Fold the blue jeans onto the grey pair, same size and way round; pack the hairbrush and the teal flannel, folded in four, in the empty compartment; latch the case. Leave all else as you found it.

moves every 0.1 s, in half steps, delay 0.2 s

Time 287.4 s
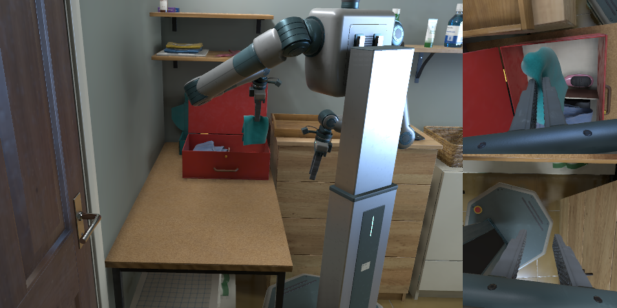C520 R591672663486599508516494599044e683624669 L532625724500595531502531405010e469577650

hold
L499500502
L496504507504502500500
L491512518507502500500
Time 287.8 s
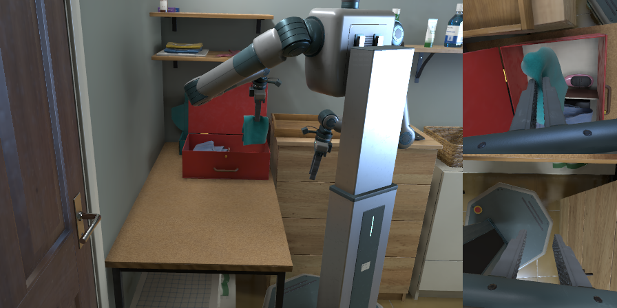C520 R591672663486599508516494599044e683624669 L532625724500595531502531405010e469577650

L486520527510502499500
L483528532513504501500
L483534534516504501500
L489538533518504502500
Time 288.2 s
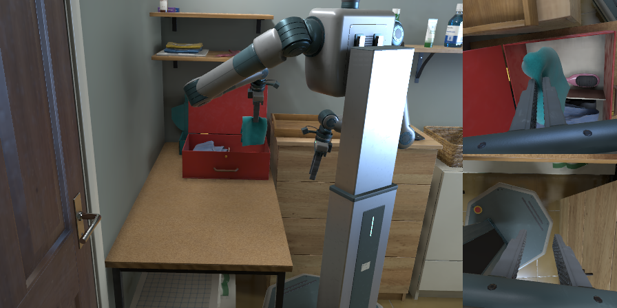C520 R591672663486599508516494599044e683624669 L530628728500594535501535406010e469578648

L494542529518502502500
L497546524516502501500
L498548522516502501500
L501550522517502499500
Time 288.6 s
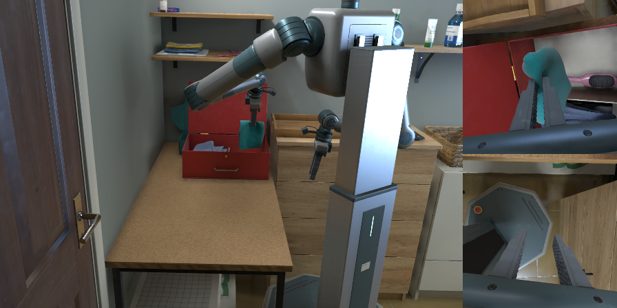C520 R591672663486599508516494599044e683624669 L528635733500590543499543410010e469582644

L501550522519502500500
L502550523518502502500
L503550525516502501500
L505548529514502499500
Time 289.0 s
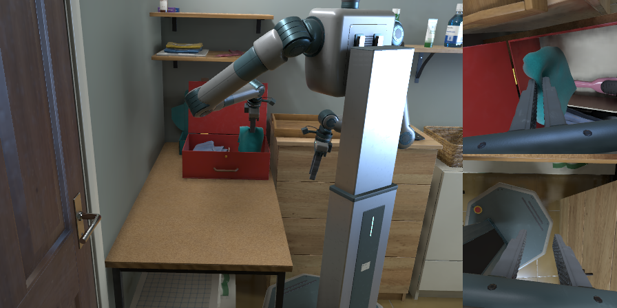C520 R591672663486599508516494599044e683624669 L528644737501586551498551414010e472587639

L506546532514500499500
L506544532514500499500
L508544529514500499500
L507542523
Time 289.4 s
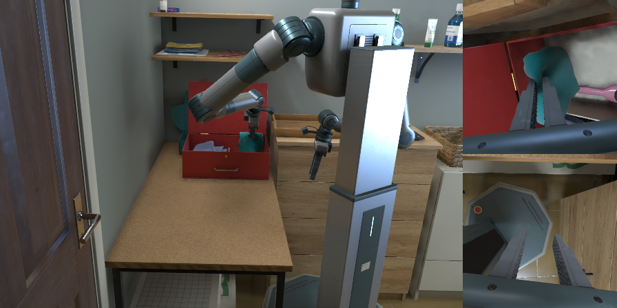C520 R591672663486599508516494599044e683624669 L529653743502582558498558418010e475592637

L508540514
L506530509504500500500
L507520504
L504510500502500501500
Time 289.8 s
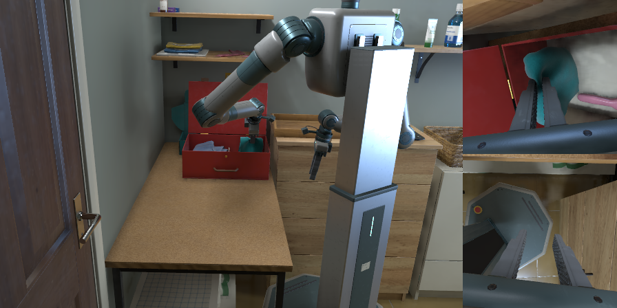C520 R591672663486599508516494599044e683624669 L530660746502579561498561421010e479595637

hold
hold
hold
hold
hold
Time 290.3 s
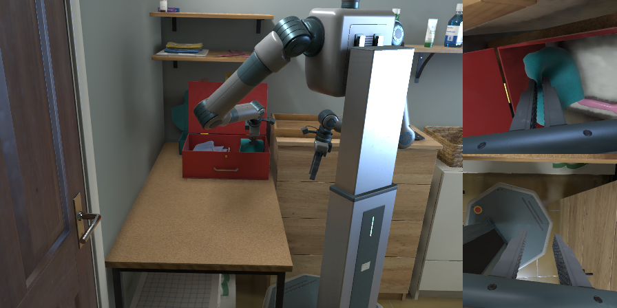C520 R591672663486599508516494599044e683624669 L530661746502579561498561421010e480596637

hold
L500500496500500500500
L500502488497500501500
L500506477490500501500
L501512468483500501500
L500516458478500501500
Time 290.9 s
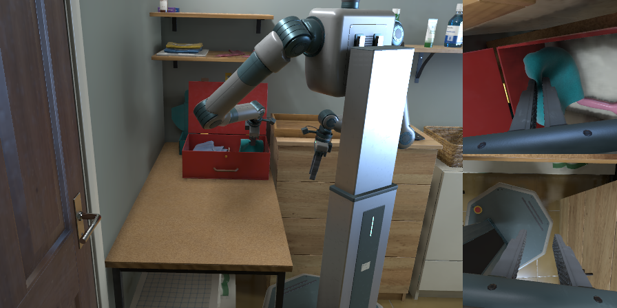C520 R591672663486599508516494599044e683624669 L530662745502580560498560420010e479596637

L502522452474500500500
L500524451471500501500
L502528452471500501500
L502530452469500500500
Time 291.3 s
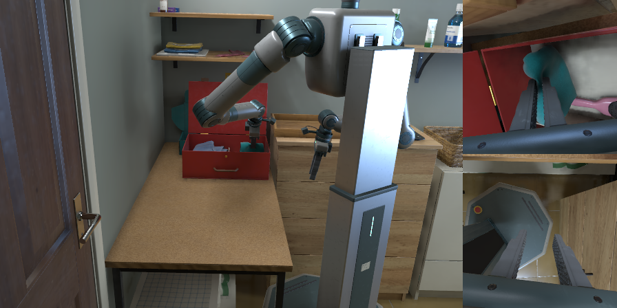C520 R591672663486599508516494599044e683624669 L530665738501587550498550413010e478594638

L502534452469500500500
L501534453471500501500
L501534456471500501500
L503534457471500501500
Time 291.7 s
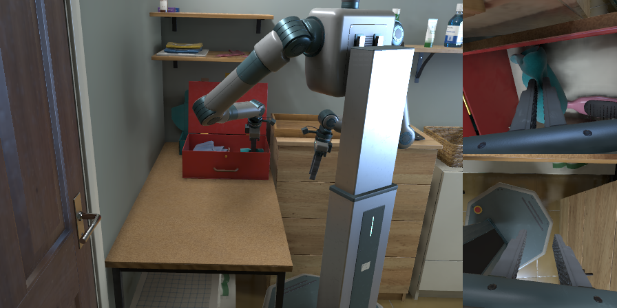C520 R591672663486599508516494599044e683624669 L529671730501594535498535406010e478593641

L502536459469500500500
L503538457469500500500
L502536459471500501500
L502534462474500500500
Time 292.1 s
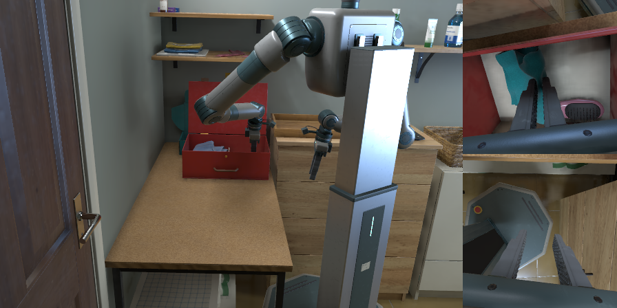C520 R591672663486599508516494599044e683624669 L529677723501598518498518402010e480594645

L501528468478500501500
L501522475483500501500
L502514482
L502506489493500500500
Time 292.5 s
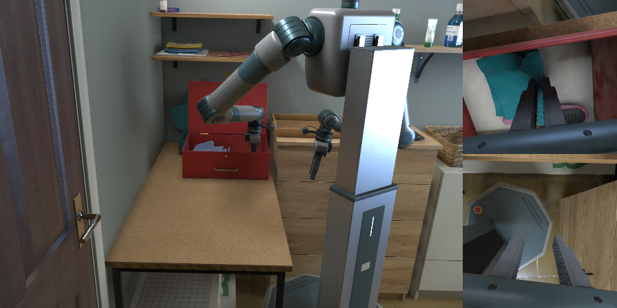C520 R591672663486599508516494599044e683624669 L529683717501600504498504400009e483594647

hold
hold
hold
hold
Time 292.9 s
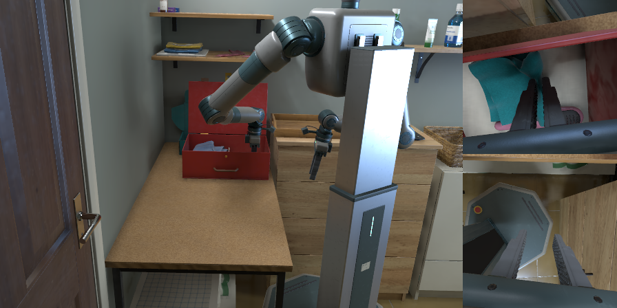C520 R591672663486599508516494599044e683624669 L530684716500600501498501400009e483595648

L501500498499500502504
hold
L500498496500500500510
hold
L501496494
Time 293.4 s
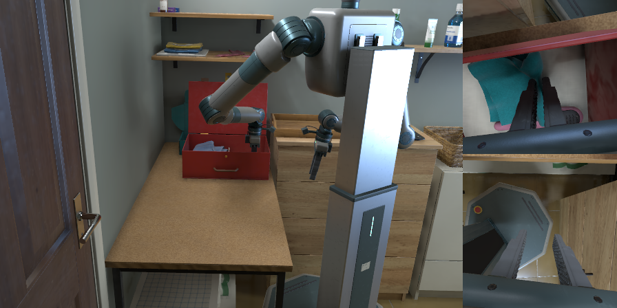C520 R591672663486599508516494599044e683624669 L530684716500600500498500400020e484595648

L501496491
L500498488497500501511
L499498486
L501498487497500501509
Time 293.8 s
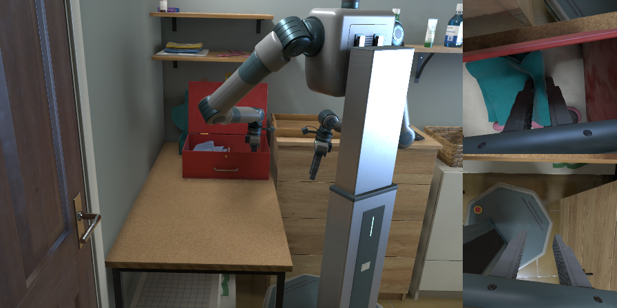C520 R591672663486599508516494599044e683624669 L529684715500600500498500400031e483595647

L501496487
L501492487
L503478488
L501460491
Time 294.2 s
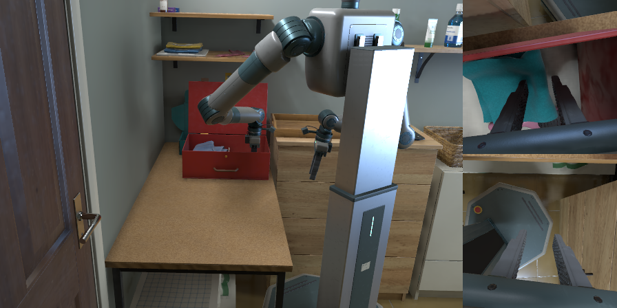C520 R591672663486599508516494599044e683624669 L529684712500600499498499400040e482595646

L500440496503500499500
L499426497504500500503
L503422499504500500500
L503422502504500500500
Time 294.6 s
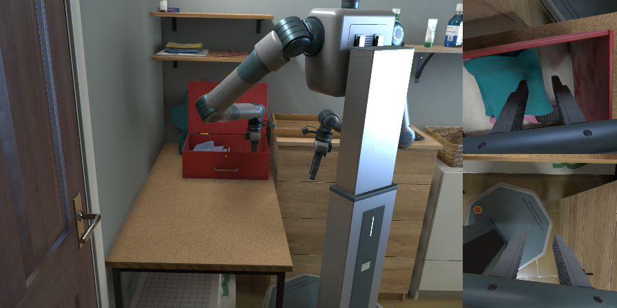C520 R591672663486599508516494599044e683624669 L529675711500600500498500400043e479592645

L503424507504500500500
L503424511504500500500
L503426514504500500500
L505428515504500500500
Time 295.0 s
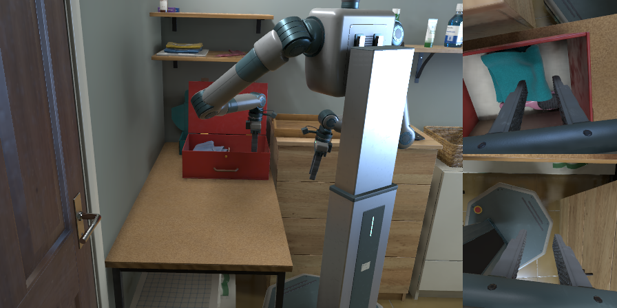C520 R591672663486599508516494599044e683624669 L530662713500600504498504400043e475588646

L506428518
L506434518503500499500
L504446517503500499500
L504462512
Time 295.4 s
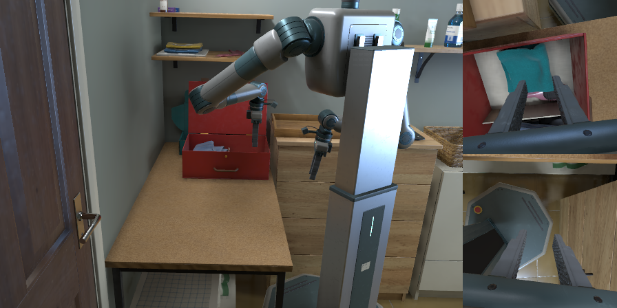C520 R591672663486599508516494599044e683624669 L530650715500600506498506400043e473583649

hold
hold
hold
L503496499
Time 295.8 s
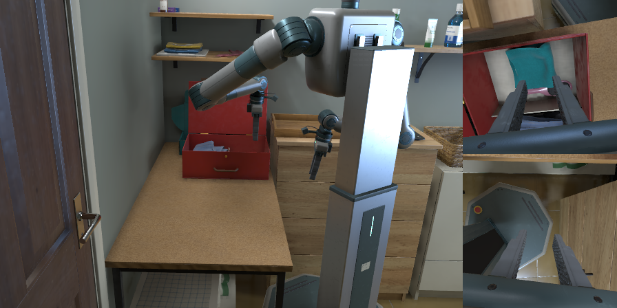C520 R591672663486599508516494599044e683624669 L530646717500600507498507400043e473582651

L507486497501500498500
L511472497503500495500
L522448495506500490500
L536428494508502486500
L553418495509502482500
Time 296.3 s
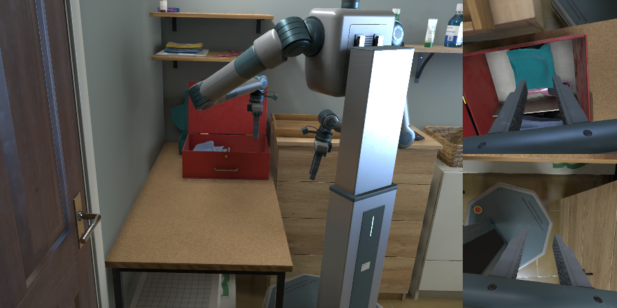C520 R591672663486599508516494599044e683624669 L531643717502600508498508400043e472581651

L566424496508502479500
L580446500508500479500
L592468503505500480497
L607484505503502480500
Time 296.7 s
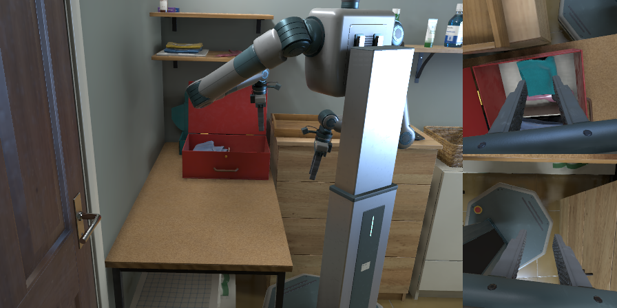C520 R591672663486599508516494599044e683624669 L540630716512598513498513401043e472579652

L618490507503502480500
L627492508503502480500
L630492510504500482500
L630492514503500480500
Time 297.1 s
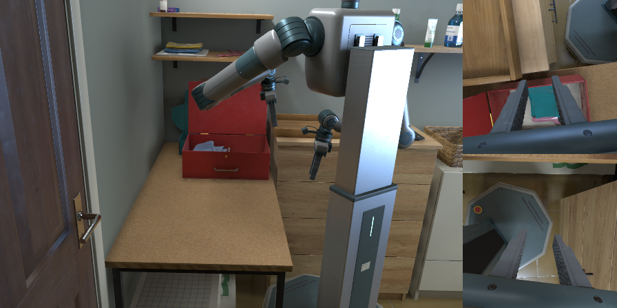C520 R591672663486599508516494599044e683624669 L558628717523596515499515401040e480585658

L627496515502502482500
L626498524497502486500
L629502530493502489497
L631506539489502491500
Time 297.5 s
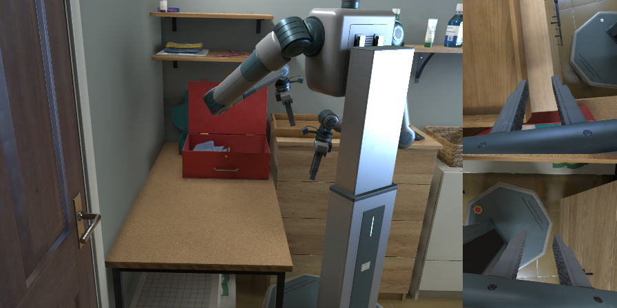C520 R591672663486599508516494599044e683624669 L580627720533593515501516401040e493591666

L627512541488502493500
L608516538488504493500
L587518530490504494500
L557520518491502495500
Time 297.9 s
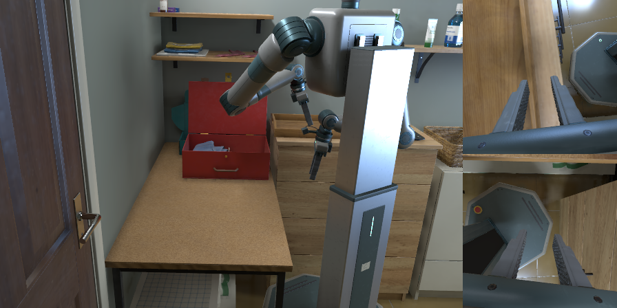C520 R592672663486599508516494599044e683624669 L601629726538592508500509400037e510592678

L536524510493500496500
L521528504495500497500
L513534501495502497500
L509536501
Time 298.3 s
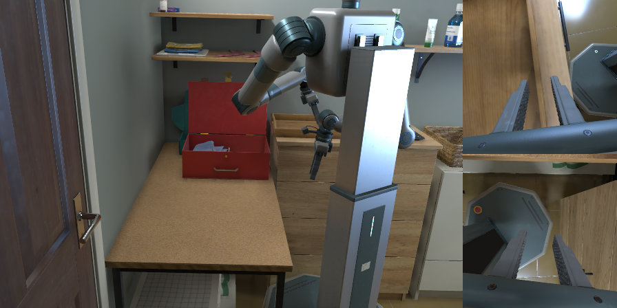C520 R592672663486599508516494599044e683624669 L612633730541591502499503400037e518593681

L507534500497500498500
L504526498
L502518497498500499500
hold
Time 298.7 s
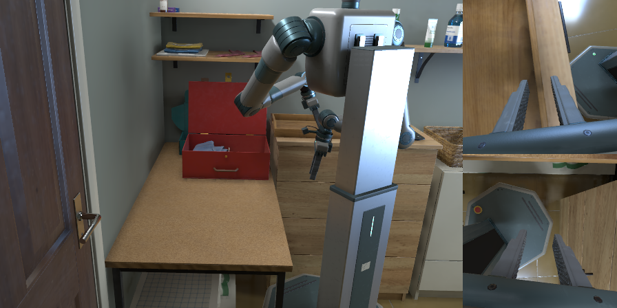C520 R592672663486599508516494599044e683624669 L613639730542591500498501400037e520595680

hold
hold
L499500497500500500494
L501502498500500500485
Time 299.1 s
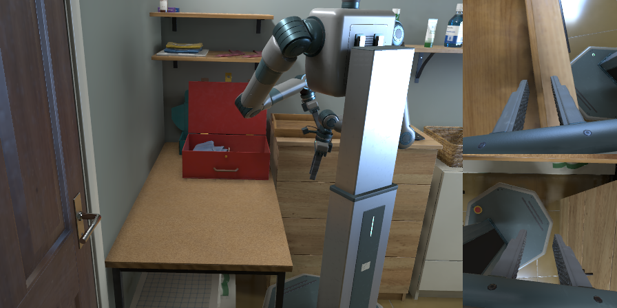C520 R592672663486599508516494599044e683624669 L613640730542591499498500400037e520595679

L501504498
hold
L499502497
hold
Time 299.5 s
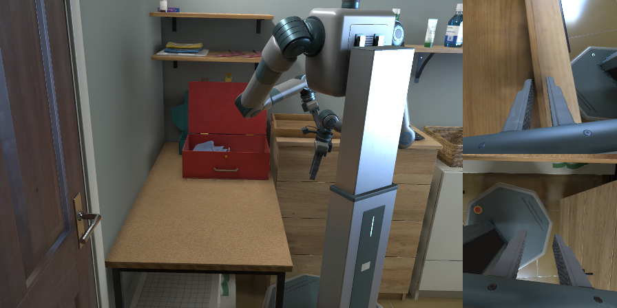C520 R592672663486599508516494599044e683624669 L614641730542591499498500400022e520596679

L499500497500500500492
hold
hold
hold
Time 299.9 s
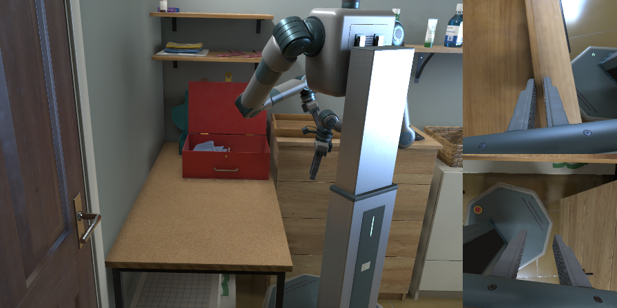C520 R592672663486599508516494599044e683624669 L614642730542591499498500400014e520596679

L501498498500500500495
hold
hold
hold
L500498496500500500495
